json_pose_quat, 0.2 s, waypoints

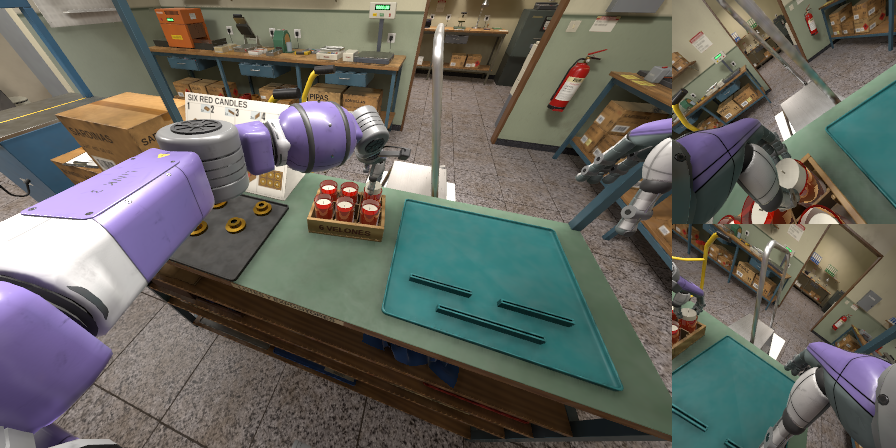R 497 -253 307, 0 0 -100, 100 0 0, 96, tips 15 -12 123, 21 106 124, 4 106 125, -13 107 122. L 680 97 121, -1 0 -100, -100 0 1, 38, tips 14 -18 124, 24 -71 126, 6 -71 125, -11 -43 56. Base. Camera 139 26 508, 66 23 -72, 32 -95 0
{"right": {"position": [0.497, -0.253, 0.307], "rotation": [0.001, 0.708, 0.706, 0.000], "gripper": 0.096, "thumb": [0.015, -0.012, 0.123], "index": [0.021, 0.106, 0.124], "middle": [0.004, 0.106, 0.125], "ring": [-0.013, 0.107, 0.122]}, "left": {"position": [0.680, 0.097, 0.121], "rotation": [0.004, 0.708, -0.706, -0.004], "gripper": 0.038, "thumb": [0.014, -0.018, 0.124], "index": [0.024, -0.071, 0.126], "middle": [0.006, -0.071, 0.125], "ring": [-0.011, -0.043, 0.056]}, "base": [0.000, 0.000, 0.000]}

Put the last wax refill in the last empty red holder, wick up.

{"right": {"position": [0.498, -0.253, 0.307], "rotation": [-0.002, 0.709, 0.705, -0.001]}, "left": {"rotation": [-0.002, 0.708, -0.706, 0.001], "gripper": 0.041, "thumb": [0.014, -0.017, 0.124], "index": [0.024, -0.074, 0.125], "middle": [0.006, -0.073, 0.125], "ring": [-0.010, -0.042, 0.056]}, "base": [0.000, -0.001, -0.001]}
